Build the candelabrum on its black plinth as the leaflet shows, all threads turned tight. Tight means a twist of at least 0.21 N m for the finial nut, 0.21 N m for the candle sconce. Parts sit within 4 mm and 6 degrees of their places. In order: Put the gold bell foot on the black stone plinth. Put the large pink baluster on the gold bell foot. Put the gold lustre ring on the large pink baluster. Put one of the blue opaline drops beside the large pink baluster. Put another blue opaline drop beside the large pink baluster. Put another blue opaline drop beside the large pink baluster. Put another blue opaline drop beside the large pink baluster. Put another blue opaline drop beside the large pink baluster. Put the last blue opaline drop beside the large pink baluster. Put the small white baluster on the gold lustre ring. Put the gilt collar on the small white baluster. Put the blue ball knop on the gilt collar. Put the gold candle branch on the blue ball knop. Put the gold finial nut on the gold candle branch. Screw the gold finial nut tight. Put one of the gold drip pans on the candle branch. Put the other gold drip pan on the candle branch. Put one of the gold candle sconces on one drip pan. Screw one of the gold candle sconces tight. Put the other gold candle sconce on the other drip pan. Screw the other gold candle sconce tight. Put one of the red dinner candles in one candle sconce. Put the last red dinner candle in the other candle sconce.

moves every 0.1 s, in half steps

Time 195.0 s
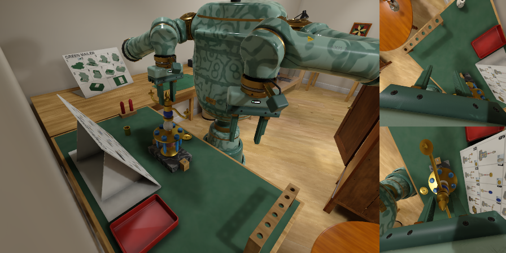C534 R481574399499600500426500433037e441540455 L536570340499600500401499510050e609522339

R500500502500486502500
R500498502500526502500
R500498502500566500500
R502498502500594500500
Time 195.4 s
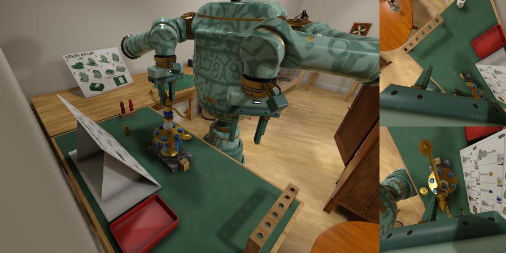C534 R481574399499600500419499441027e440537455 L536570340499600500401499510050e609522339

R502498502500606500500
R502498502502608500500
R502498502502608500500e494462498
R502498500500608500500
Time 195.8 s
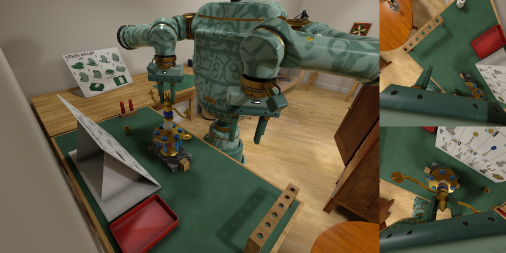C534 R481574399499600500402499519027e438528455 L536570340499600500401499510050e609522339

R502498500500606500500
R502498500500606500500
R502500500500606500500
R502500500502606500500
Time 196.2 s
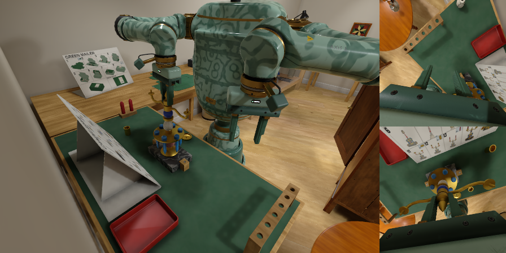C534 R481574399499600500447499585027e437518456 L536570341499600500401499510050e609522339

R502500500502608500500
R502500500500608500500e504464500
R502500500500606500500
R502500500500606500500
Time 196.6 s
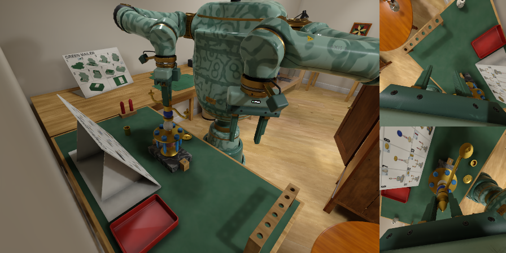C534 R481574399499600500527500596027e438510455 L536570340499600500401499510050e609522339

R502500500500606500500
R502500500500606500500
R502500500500606500500
R504500500500606500500
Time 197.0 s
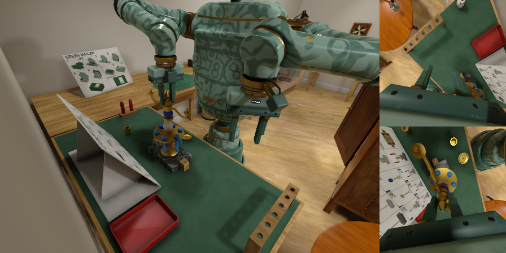C534 R481574399499600500589501546027e441501455 L536570341499600500401499510050e609522339

R504500500500606500500
R504500500500606500500
R504500500500606500500
R504500500500606500500
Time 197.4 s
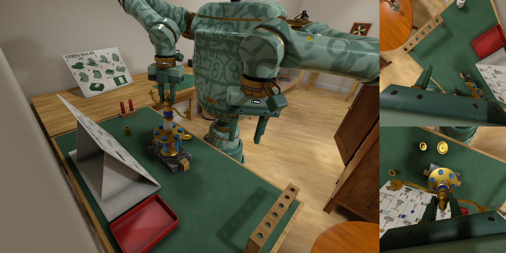C534 R481574399499600500594501466027e445491454 L536570341499600500401499510050e609522339

R504500500500606500500
R504502500500606500500
R504502500500606500500
R504502500500602500500
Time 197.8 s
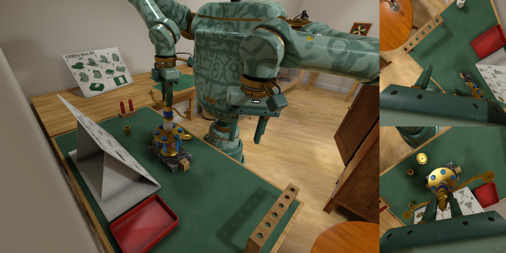C534 R481574399499600501538501408027e452482453 L536570341499600500401499510050e609522339

R504502500500582500500
R504502500500558500500
R504502500500530500500
hold
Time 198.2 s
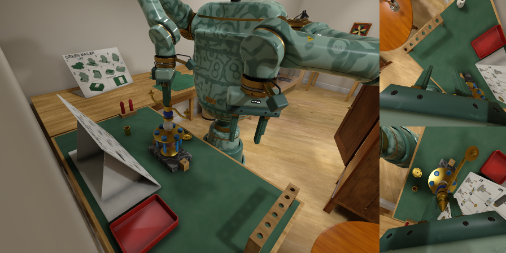C534 R481574399499600501493501400027e457478452 L536570341499600500401499510050e609522339

hold
R500500500500500500500
hold
hold
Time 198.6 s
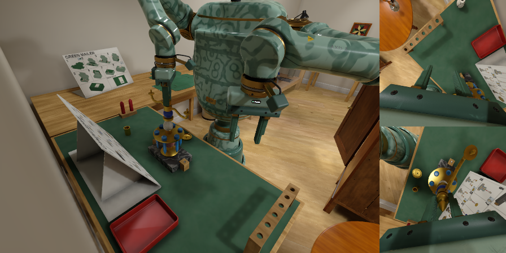C534 R481574399499600501492501400027e457478452 L536570340499600500401499510050e609522339

hold
R500500500500500500500
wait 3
R500500500500496500510
R502500500500476500500
R504500500500452500500
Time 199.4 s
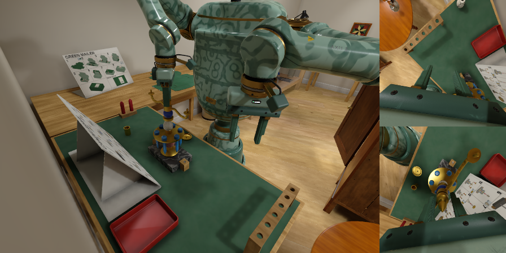C534 R481574399499600501505501400037e456478452 L536570340499600500401499510050e609522339

R504500502500424500500
R502500502500404500500
R500500500500396500500
R498498500500394500500
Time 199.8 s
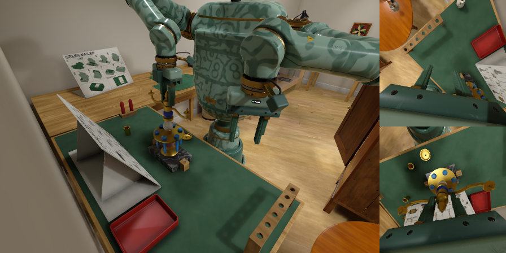C534 R481574399499600500563501423037e449486453 L536570340499600500401499510050e609522339

R500498502500394500500
R500500502500394500500
R500500502502396500500
R500500500500396500500
